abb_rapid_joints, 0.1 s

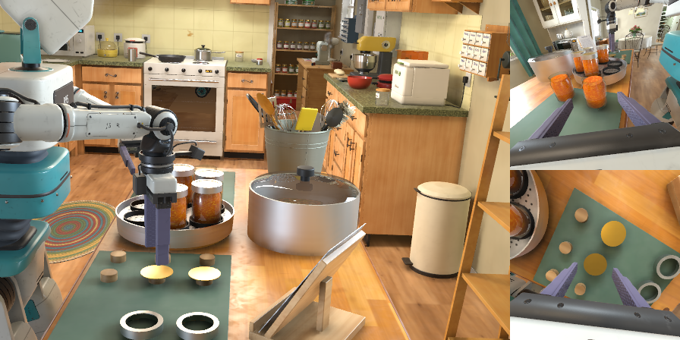R joints 126 70 -126 113 100 -84 21, 399 -355 76, 0 0 -100, 31 -95 0, 84. L joints 98 109 -123 121 -25 49 -100, 334 258 80, 35 -87 -34, -93 -37 0, 108. Torso joints 386. Camera 496 -1515 561, 8 96 -26, 100 -7 5
T_ROB_R: MoveAbsJ [125.7,70.2,-125.5,113.2,100.1,-84.3,20.7], vmax, fine, tool0;
T_ROB_R: g_MoveTo 84.0;
T_ROB_L: MoveAbsJ [97.6,108.5,-122.8,120.9,-25.2,48.6,-100.0], vmax, fine, tool0;
T_ROB_L: g_MoveTo 107.6;
Set_torso [386.5];

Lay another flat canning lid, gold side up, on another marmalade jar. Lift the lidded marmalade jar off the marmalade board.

T_ROB_R: MoveAbsJ [125.1,70.2,-125.6,113.2,99.7,-83.7,20.7], vmax, fine, tool0;
T_ROB_R: g_MoveTo 81.0;
T_ROB_L: MoveAbsJ [97.5,107.7,-123.5,121.7,-25.0,46.4,-100.1], vmax, fine, tool0;
T_ROB_L: g_MoveTo 97.6;
